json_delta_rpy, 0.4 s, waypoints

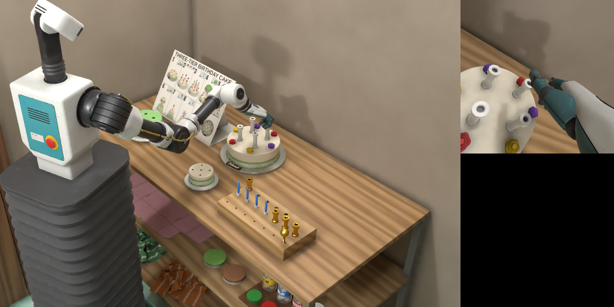R 656 -345 175, 0 -2 -100, 85 -52 1, 0, tips 64 95 80, 23 81 105, 5 84 111, -13 79 106, -32 69 91. Base. Camera -1161 -1203 1443, 73 39 -57, 47 -88 0

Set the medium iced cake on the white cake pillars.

{"arm": {"position": {"x": -154.0, "y": -47.1, "z": 12.1}, "rotation": {"roll": -7.2, "pitch": -8.0, "yaw": -14.3}, "thumb": {"thumb_x": 0.4, "thumb_y": 0.2, "thumb_z": -0.6}, "index": {"index_x": -0.1, "index_y": 0.3, "index_z": 0.0}, "middle": {"middle_x": 0.0, "middle_y": -0.2, "middle_z": -0.1}, "ring": {"ring_x": 0.0, "ring_y": -0.2, "ring_z": 0.0}, "little": {"little_x": -0.1, "little_y": -0.2, "little_z": -0.1}}, "base": {"forward": -0.2, "left": 0.1, "turn_left": 0.0}}
